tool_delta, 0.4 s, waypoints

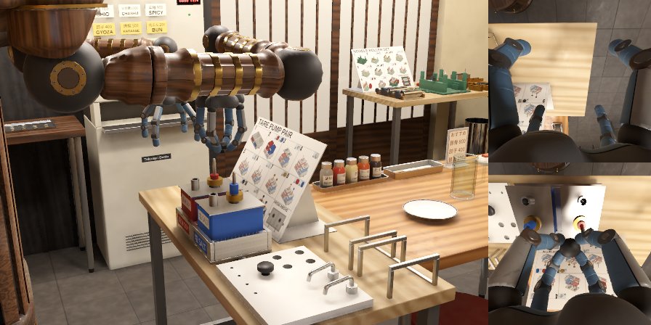R -71 397 1496, 0 100 -1, 35 1 94, 33, tips 0 -25 178, 27 0 178, 0 27 179, -26 0 179. L -255 445 1820, 1 100 -1, -93 1 36, 176, tips 0 98 179, 97 0 179, 0 -98 179, -98 0 179. Base. Camera 639, -1 29 96, 100 2 0

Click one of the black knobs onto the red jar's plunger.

R520525509499500500486t500518490i474500485m499471483r528500483 L500500500500500500501t500500500i500500500m501499500r500501500 B500500500
